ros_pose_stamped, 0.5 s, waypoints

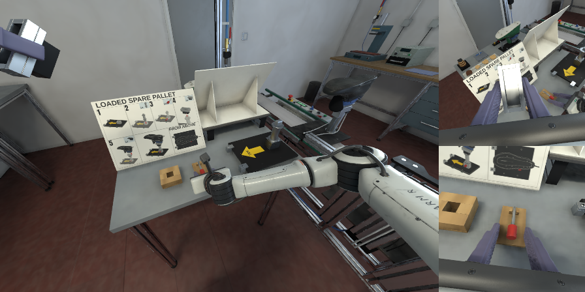R 551 32 25, 74 25 -63, 31 -95 -1, 50. L 466 296 481, 77 -28 -57, -34 -94 0, 40. Base. Head -5 41. Camera 154 -7 520, 75 -6 -66, -8 -100 0
right_pose: {position: {x: 0.5512, y: 0.0321, z: 0.0254}, orientation: {x: -0.891, y: -0.141, z: -0.425, w: 0.071}}
right_gripper: {position: 0.0499}
left_pose: {position: {x: 0.4662, y: 0.2960, z: 0.4811}, orientation: {x: 0.874, y: -0.152, z: 0.455, w: 0.080}}
left_gripper: {position: 0.0398}
base: {forward: 0.0000, left: 0.0000, turn_left: 0.000}
head: {pan: -0.080, tilt: 0.720}

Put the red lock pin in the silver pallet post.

right_pose: {position: {x: 0.5511, y: 0.0318, z: 0.0259}, orientation: {x: -0.892, y: -0.142, z: -0.424, w: 0.069}}
right_gripper: {position: 0.0099}
left_pose: {position: {x: 0.4659, y: 0.2960, z: 0.4817}, orientation: {x: 0.873, y: -0.152, z: 0.456, w: 0.080}}
left_gripper: {position: 0.0297}
